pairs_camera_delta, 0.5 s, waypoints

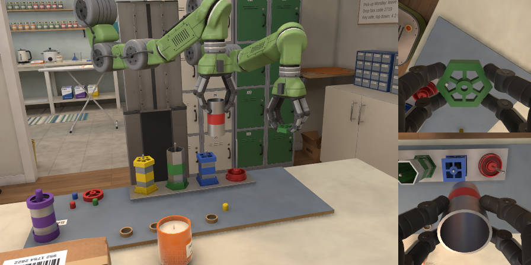R 47 -71 948, 3 96 30, 97 -10 22, 30, tips 19 -23 146, 18 23 146, -18 25 147, -18 -24 146. L 265 -19 1019, 3 96 29, 69 19 -70, 38, tips 19 26 146, 18 -27 147, -18 -27 146, -18 26 146. Base. Camera 1335, -3 -95 -30

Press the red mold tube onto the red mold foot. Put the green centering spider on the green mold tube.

R: position x=+63 y=+34 z=+61 rotation rx=+0.1 ry=+0.0 rz=-0.3 grip=-15 thumb thumb_x=+0 thumb_y=+9 thumb_z=-3 index index_x=+0 index_y=-14 index_z=-4 middle middle_x=+0 middle_y=-15 middle_z=-5 ring ring_x=+0 ring_y=+14 ring_z=-4 | L: position x=+39 y=-20 z=+27 rotation rx=+0.4 ry=-0.4 rz=-0.4 grip=-15 thumb thumb_x=+0 thumb_y=-10 thumb_z=-3 index index_x=+0 index_y=+14 index_z=-4 middle middle_x=+0 middle_y=+14 middle_z=-4 ring ring_x=+0 ring_y=-14 ring_z=-4 | base forward=+0 left=+0 turn_left=+0.0
